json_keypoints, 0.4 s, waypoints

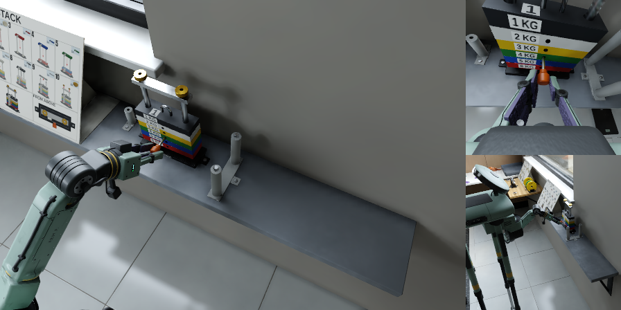R 679 153 79, 74 -22 -64, -15 -97 17, 20. Base. Camera 262 -176 806, 54 15 -83, 30 -95 2
{"arm": {"points": [589.9, 180.1, 155.1, 681.5, 173.2, 75.3, 675.6, 133.8, 82.3]}, "base": [0.0, 0.0, 0.000]}

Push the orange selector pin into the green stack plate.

{"arm": {"points": [616.2, 176.2, 155.7, 707.4, 164.6, 77.0, 703.0, 134.9, 82.3]}, "base": [0.0, 0.2, 0.000]}
